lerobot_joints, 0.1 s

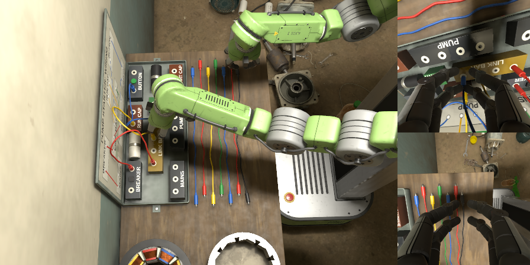R joints -11 -46 82 71 116 139 -46, 387 -186 99, 0 -18 -98, -100 -1 0, 13, tips 18 -14 147, 18 14 147, -18 15 147, -18 -14 147. L joints -19 29 22 51 145 108 59, 646 8 79, 21 -6 -97, 26 97 0, 17, tips 18 16 147, 18 -16 147, -18 -8 145, -18 8 145. Torso joints 756. Base. Camera 513 462 1274, 1 -33 -94, -100 2 -2
{"right_j1.pos": -10.6, "right_j2.pos": -45.7, "right_j3.pos": 82.2, "right_j4.pos": 70.8, "right_j5.pos": 115.7, "right_j6.pos": 139.4, "right_j7.pos": -46.5, "right_grip.pos": 10, "right_thumb_x.pos": 18.4, "right_thumb_y.pos": -14.3, "right_thumb_z.pos": 146.9, "right_index_x.pos": 18.4, "right_index_y.pos": 14.3, "right_index_z.pos": 146.5, "right_middle_x.pos": -18.4, "right_middle_y.pos": 14.7, "right_middle_z.pos": 146.8, "right_ring_x.pos": -18.4, "right_ring_y.pos": -14.5, "right_ring_z.pos": 146.7, "left_j1.pos": -18.8, "left_j2.pos": 28.9, "left_j3.pos": 22.0, "left_j4.pos": 51.1, "left_j5.pos": 144.6, "left_j6.pos": 108.2, "left_j7.pos": 59.1, "left_grip.pos": 13, "left_thumb_x.pos": 18.4, "left_thumb_y.pos": 16.3, "left_thumb_z.pos": 147.0, "left_index_x.pos": 18.4, "left_index_y.pos": -16.2, "left_index_z.pos": 146.7, "left_middle_x.pos": -18.4, "left_middle_y.pos": -8.2, "left_middle_z.pos": 145.2, "left_ring_x.pos": -18.4, "left_ring_y.pos": 7.8, "left_ring_z.pos": 145.1, "t1.pos": 756.1, "forward.pos": 0.0, "left.pos": 0.0, "turn_left.pos": 0.0}

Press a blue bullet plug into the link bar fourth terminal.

{"right_j1.pos": -10.6, "right_j2.pos": -45.6, "right_j3.pos": 82.3, "right_j4.pos": 70.5, "right_j5.pos": 115.7, "right_j6.pos": 139.5, "right_j7.pos": -46.6, "right_grip.pos": 10, "right_thumb_x.pos": 18.4, "right_thumb_y.pos": -14.3, "right_thumb_z.pos": 146.9, "right_index_x.pos": 18.4, "right_index_y.pos": 14.1, "right_index_z.pos": 146.6, "right_middle_x.pos": -18.4, "right_middle_y.pos": 15.3, "right_middle_z.pos": 146.7, "right_ring_x.pos": -18.4, "right_ring_y.pos": -14.4, "right_ring_z.pos": 146.7, "left_j1.pos": -18.8, "left_j2.pos": 29.4, "left_j3.pos": 21.3, "left_j4.pos": 50.3, "left_j5.pos": 144.9, "left_j6.pos": 107.8, "left_j7.pos": 59.4, "left_grip.pos": 13, "left_thumb_x.pos": 18.4, "left_thumb_y.pos": 16.5, "left_thumb_z.pos": 147.0, "left_index_x.pos": 18.4, "left_index_y.pos": -16.5, "left_index_z.pos": 146.8, "left_middle_x.pos": -18.4, "left_middle_y.pos": 8.8, "left_middle_z.pos": 136.7, "left_ring_x.pos": -18.4, "left_ring_y.pos": -7.7, "left_ring_z.pos": 137.5, "t1.pos": 755.7, "forward.pos": -0.1, "left.pos": 0.0, "turn_left.pos": 0.0}
